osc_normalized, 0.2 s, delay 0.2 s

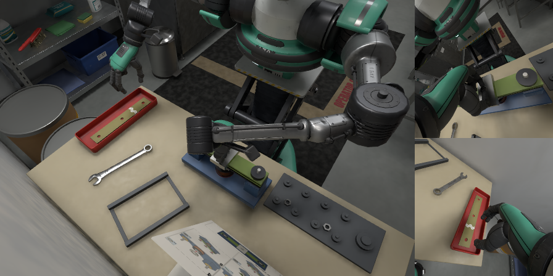R 402 -338 953, -1 1 -100, 98 -20 -1, 54, tips 15 12 125, 24 81 125, 7 81 125, -10 40 66, -22 39 60. L 443 73 954, 0 0 -100, 98 21 0, 5, tips 18 -32 107, 18 -60 108, 7 -45 63, -10 -43 56, -22 -42 51. Base. Camera 772 282 1542, -46 -38 -80, -60 80 -3

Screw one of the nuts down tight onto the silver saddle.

[0.000, 0.000, 0.000, 0.000, 0.000, 0.000, -0.12, 0.000, 0.000, 0.000, 0.000, 0.000, 0.000, 0.000, 0.000, 0.000, 0.000, 0.000, 0.000, 0.000, 0.000, 0.000, 0.001, 0.004, 0.000, 0.009, -0.001, 0.317, 0.79, 0.000, 0.007, 0.000, -0.002, -0.015, 0.002, 0.000, 0.000, 0.000, 0.000, 0.000, 0.000, 0.000, 0.000, 0.000, 0.000, 0.000, 0.000]
